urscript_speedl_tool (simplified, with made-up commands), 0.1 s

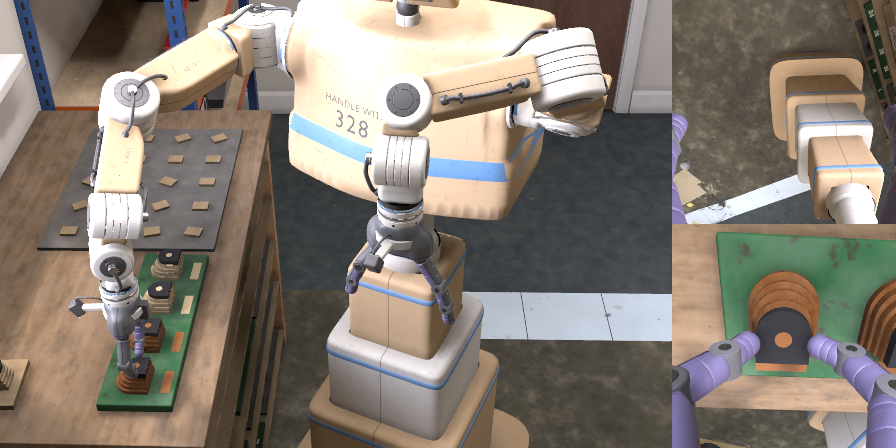R -377 1152 1125, 0 100 0, 5 0 100, 31, tips 0 -24 146, 0 23 146. L 60 899 984, 0 100 0, -89 0 46, 126, tips 0 75 146, 0 -74 147. Base. Camera 2022, -2 61 79, 100 3 0

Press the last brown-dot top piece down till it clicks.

right: speedl(in_tool([-0.014, 0.007, -0.090, 0.00, 0.00, 0.00]), a=5)
right: rq_move(178)
right: set_thumb([0.000, -0.026, 0.000])
right: set_index([0.000, 0.025, 0.000])
left: speedl(in_tool([0.000, 0.000, 0.000, 0.00, 0.00, 0.00]), a=5)
left: rq_move(0)
left: set_thumb([0.000, 0.000, 0.000])
left: set_index([0.000, 0.000, 0.000])
set_base([0.000, 0.000, 0.00])
